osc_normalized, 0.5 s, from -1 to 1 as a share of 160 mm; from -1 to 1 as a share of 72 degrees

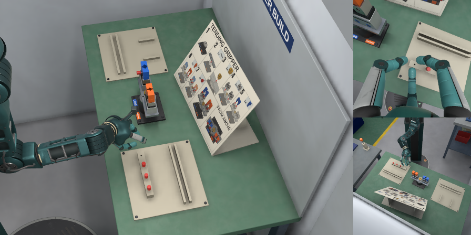R 450 -85 105, 58 -13 -80, -49 -84 -22, 24, tips 0 -20 152, 17 10 152, -18 10 153. Base. Camera -92 -925 1548, 39 46 -80, 78 -63 2

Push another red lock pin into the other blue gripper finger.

[-0.211, -0.287, -0.046, 0.030, 0.042, -0.125, 0.68, 0.000, 0.000, 0.000, 0.000, 0.000, 0.000, 0.000, 0.000, 0.000, 0.000, 0.000, 0.000]
